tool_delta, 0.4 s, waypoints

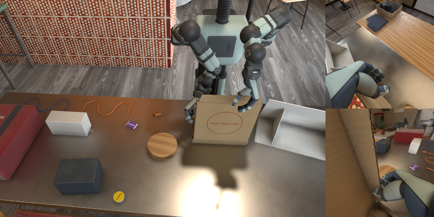R 122 859 765, 23 69 -69, -97 21 -11, 0, tips 14 35 104, 20 47 105, 6 47 104, -8 36 47. L 261 644 644, -66 71 -23, -74 -59 31, 20, tips 13 -23 104, 18 -56 105, 3 -56 105, -10 -56 102. Base. Camera 1016, -3 71 71, 100 4 0

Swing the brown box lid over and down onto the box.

R497500503500499500501t499509497i498494497m499498499r500499501 L495487515500501500501t500501500i500499500m500499501r500500500 B500500500
